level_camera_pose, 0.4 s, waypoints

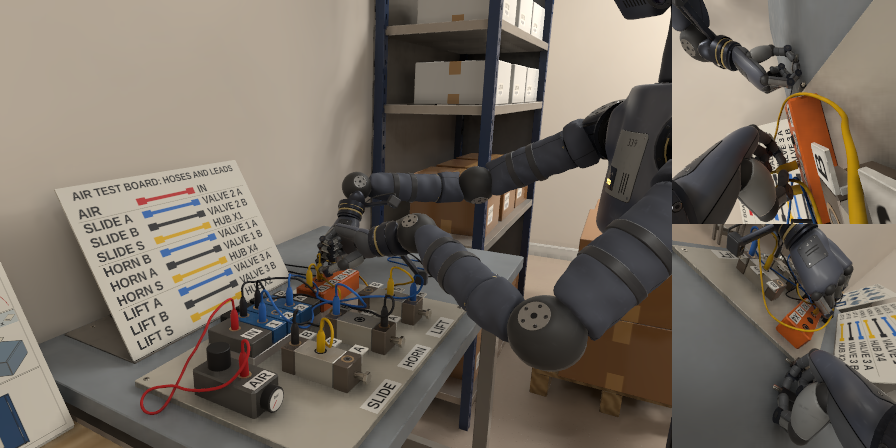R 24 415 1097, 0 100 0, -39 0 -92, 0, tips 18 35 106, 19 55 107, 6 45 62, -10 43 56, -22 42 50. L -40 339 926, -86 48 -18, 25 9 -96, 0, tips 15 -36 106, 18 -56 109, 6 -45 62, -10 -43 56, -22 -42 51. Base. Camera 1251, 0 25 97, 100 0 0
R506604524500600500461500408000t500500500i500500500m500500500r500500500l500500500 L490585482414548482525509404000t500500500i500500500m500500500r500500500l500500500 B500500500

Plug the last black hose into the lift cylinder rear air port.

Rt502517492i505480483m500499501l501500500 L490589481414548482525508404001t505479487i505521484m500501501
